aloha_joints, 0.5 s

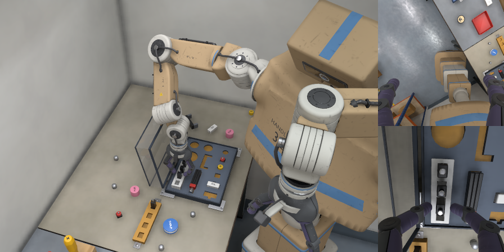R joints 60 78 -111 123 -48 -30 3, 171 -418 61, 0 -1 -100, -52 85 -1, 27, tips 0 -22 146, 0 22 146. L joints 160 -8 -146 70 -63 84 -118, 378 143 581, 2 0 -100, 0 -100 0, 126, tips 0 75 146, 0 -74 147. Torso joints 627. Base. Camera 766 337 1275, -46 -53 -71, -75 66 -1
[2.791, -0.140, -2.553, 1.227, -1.092, 1.469, -2.065, 1.00, 0.000, 0.075, 0.146, 0.000, -0.074, 0.147, 1.055, 1.366, -1.933, 2.144, -0.833, -0.531, 0.048, 0.22, 0.000, -0.022, 0.146, 0.000, 0.022, 0.146, 0.627, 0.000, 0.000, 0.000]

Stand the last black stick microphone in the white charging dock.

[2.790, -0.141, -2.556, 1.224, -1.090, 1.471, -2.067, 1.00, 0.000, 0.075, 0.146, 0.000, -0.074, 0.147, 1.207, 1.319, -1.985, 2.279, -0.999, -0.551, 0.272, 0.22, 0.000, -0.022, 0.146, 0.000, 0.022, 0.146, 0.627, 0.000, 0.000, 0.000]
